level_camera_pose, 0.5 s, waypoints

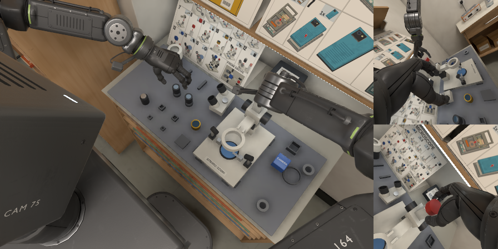R 185 632 374, 0 100 1, 39 -1 92, 42, tips 13 12 104, 20 66 106, 5 66 106, -8 34 53, -18 33 47. L -64 614 415, 24 97 -10, -91 26 34, 59, tips 13 -3 104, 20 -75 106, 5 -75 105, -8 -34 55, -17 -33 50. Base. Camera 883, -4 91 42, 100 5 0
R546658344500600501539499592042t500500500i500500500m500500500r500500500l500500500 L484653354524597490409526534059t500500500i500500500m500500500r500500500l500500500 B500500500

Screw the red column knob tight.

R547658344500600500452500588042r500500503l501499503 Lt500501500
